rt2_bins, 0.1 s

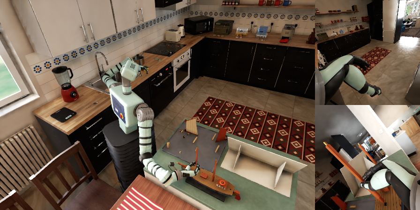R 113 -673 189, 94 34 -2, 34 -94 0, 3, tips 12 30 105, 18 46 106, 3 47 107. L 402 401 299, 0 -57 -82, -100 0 0, 62, tips 13 -2 105, 20 -77 106, 5 -77 106. Base. Camera -430 -1172 1164, 42 69 -58, 82 -56 -7

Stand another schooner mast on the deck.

0 128 128 128 129 131 127 255 128 128 128 128 128 128 128 128 128 128 128 128 128 128 128 57 128 128 128 128 128 128 128 128 128 128 128 128
